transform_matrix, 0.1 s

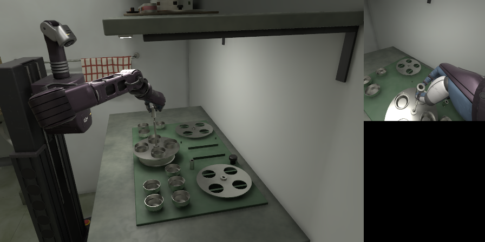R 418 -99 1083, -17 43 -89, 93 36 0, 7, tips 14 24 104, 14 48 105, 5 38 53, -9 36 47, -19 36 43. Base. Camera 499 -1017 1424, 3 92 -39, 100 -4 -3
matrix: -0.322 0.931 -0.172 0.418 0.826 0.365 0.429 -0.099 0.462 -0.004 -0.887 1.083; gripper: 0.007; thumb: 0.014 0.024 0.104; index: 0.014 0.048 0.105; middle: 0.005 0.038 0.053; ring: -0.009 0.036 0.047; little: -0.019 0.036 0.043
base: 0.000 0.000 0.000

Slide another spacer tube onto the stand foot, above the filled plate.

matrix: -0.318 0.931 -0.180 0.419 0.824 0.365 0.433 -0.098 0.469 -0.011 -0.883 1.078; gripper: 0.000; thumb: 0.016 0.036 0.101; index: 0.015 0.037 0.101; middle: 0.005 0.037 0.053; little: -0.018 0.036 0.043
